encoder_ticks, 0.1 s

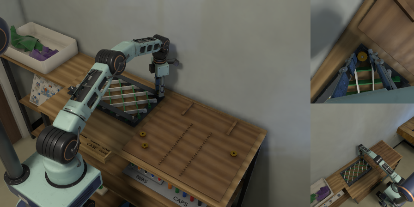R joints -8 65 -12 46 12 70 -146, 706 36 55, -1 0 -100, -59 -81 1, 39. Torso joints 332. Base. Camera -387 -668 1147, 61 41 -67, 55 -83 0
1959,2791,1906,2573,2186,2845,388,39,332,0,0,2048

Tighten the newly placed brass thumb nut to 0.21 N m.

1962,2785,1912,2585,2183,2835,361,39,332,0,0,2048
